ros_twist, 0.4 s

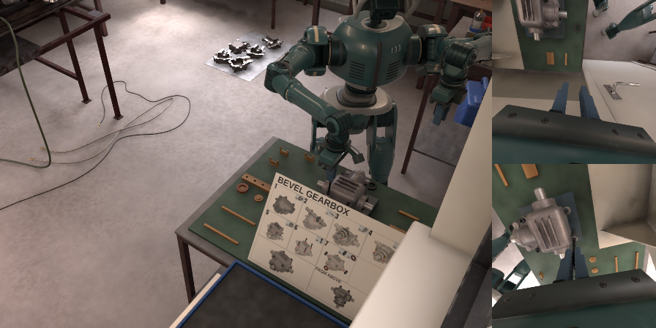R 579 -205 1082, 0 -1 -100, 80 -60 0, 5. L 522 99 1258, 1 0 -100, -70 71 0, 22. Base. Camera 1645 -454 2157, -72 -1 -69, 0 100 -1

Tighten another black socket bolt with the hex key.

right_twist: {linear: {x: 0.005, y: -0.003, z: 0.005}, angular: {x: 0.00, y: 0.00, z: 0.00}}
right_gripper: {position: 0.000}
left_twist: {linear: {x: 0.000, y: 0.000, z: 0.000}, angular: {x: 0.00, y: 0.00, z: 0.00}}
left_gripper: {position: 0.022}
cmd_vel: {linear: {x: 0.000, y: 0.000}, angular: {z: 0.000}}
